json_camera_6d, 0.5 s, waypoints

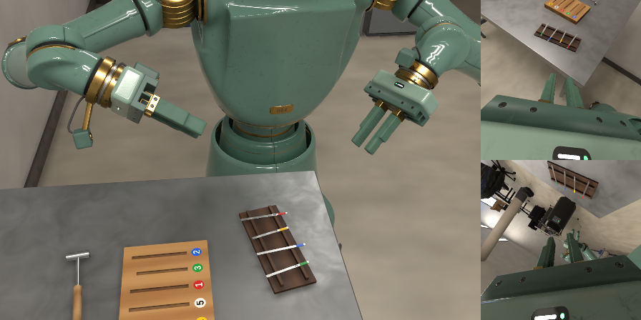R -66 -47 720, 88 44 20, -26 8 96, 24. L 214 -30 850, -60 80 5, -55 -46 70, 20. Camera 1417, 0 -77 -63
{"right": {"position": [-0.066, -0.047, 0.720], "rotation": [-0.403, 0.897, -0.182, -0.261, 0.077, 0.962], "gripper": 0.024}, "left": {"position": [0.214, -0.030, 0.850], "rotation": [-0.579, -0.393, -0.715, -0.551, -0.458, 0.698], "gripper": 0.020}}

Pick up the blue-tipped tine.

{"right": {"position": [-0.067, -0.036, 0.731], "rotation": [-0.404, 0.894, -0.191, -0.266, 0.085, 0.960], "gripper": 0.024}, "left": {"position": [0.213, -0.019, 0.861], "rotation": [-0.583, -0.400, -0.707, -0.548, -0.449, 0.706], "gripper": 0.020}}
